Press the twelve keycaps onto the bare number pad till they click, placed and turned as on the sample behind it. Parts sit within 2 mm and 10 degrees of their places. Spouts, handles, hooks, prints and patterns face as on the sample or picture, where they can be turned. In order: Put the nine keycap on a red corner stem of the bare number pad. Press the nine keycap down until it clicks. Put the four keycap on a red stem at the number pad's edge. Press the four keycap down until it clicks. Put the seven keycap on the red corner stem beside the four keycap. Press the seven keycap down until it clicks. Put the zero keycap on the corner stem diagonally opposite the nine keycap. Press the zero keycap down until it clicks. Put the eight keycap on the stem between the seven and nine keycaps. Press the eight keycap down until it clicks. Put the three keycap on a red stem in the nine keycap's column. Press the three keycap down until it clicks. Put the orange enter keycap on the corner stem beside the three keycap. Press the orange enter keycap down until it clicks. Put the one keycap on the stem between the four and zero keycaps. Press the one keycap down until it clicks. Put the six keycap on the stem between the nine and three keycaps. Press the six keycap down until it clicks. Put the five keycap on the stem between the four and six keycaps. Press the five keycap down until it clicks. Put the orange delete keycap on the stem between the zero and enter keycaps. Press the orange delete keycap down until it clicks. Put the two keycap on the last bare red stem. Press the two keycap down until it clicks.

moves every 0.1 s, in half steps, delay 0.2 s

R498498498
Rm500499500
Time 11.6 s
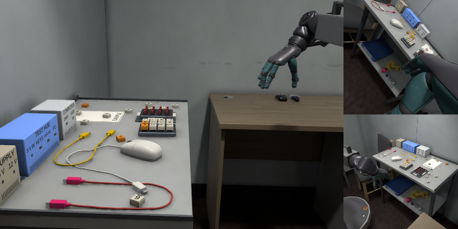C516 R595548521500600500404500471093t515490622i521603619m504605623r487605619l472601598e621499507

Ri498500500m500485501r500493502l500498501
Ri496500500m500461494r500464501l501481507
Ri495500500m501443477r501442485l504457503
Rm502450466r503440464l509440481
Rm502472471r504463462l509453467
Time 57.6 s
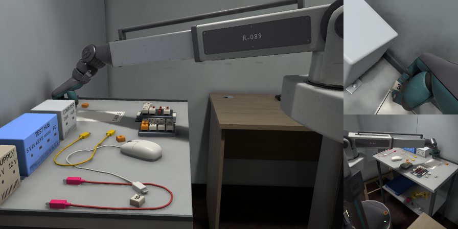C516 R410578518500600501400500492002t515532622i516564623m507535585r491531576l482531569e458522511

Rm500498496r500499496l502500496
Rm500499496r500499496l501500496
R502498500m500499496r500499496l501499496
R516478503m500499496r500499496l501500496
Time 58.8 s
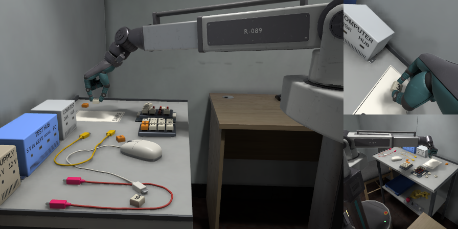C516 R440563524499600501400499496000t515533622i516563622m507532572r492528565l483531557e484510513

R626502525500504498500
R624502525500504498500
R622502525500506498500
R616506523500506498500
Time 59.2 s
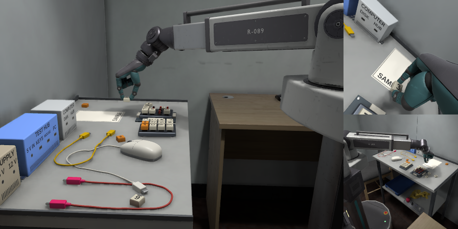C516 R469563530500600501400500501000t515533622i516563622m507532571r492528565l483531557e515509515

R602514523500506498500
R573520517
R541522509
R514516503
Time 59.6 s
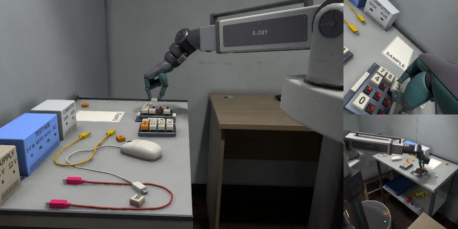C516 R489564534500600500400500505000t515533622i516563622m507532571r492528565l483531557e530510516

hold
hold
hold
R500506498500502500500t501509497i501491498
R500512498t500501500i500499500r500500499
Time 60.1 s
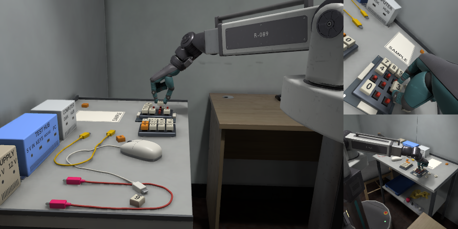C516 R493567534500600500400500505000t515533622i516563622m507532571r492528565l483531557e535512516

R498514498502502500500t500499500i500501500r500500501
R498512500r499500500
R498508498t500499500i500501500r500500499
Rr500500499
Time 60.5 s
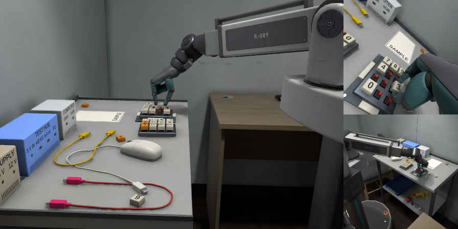C516 R493569534500600501400500506003t515531622i515565622m507532571r492528565l483531557e535514516

R498496498t500496499i500504500
R500492500t500495499i500504500
Rt500496500
R498498498i500503500m500501503r500500503l500500502
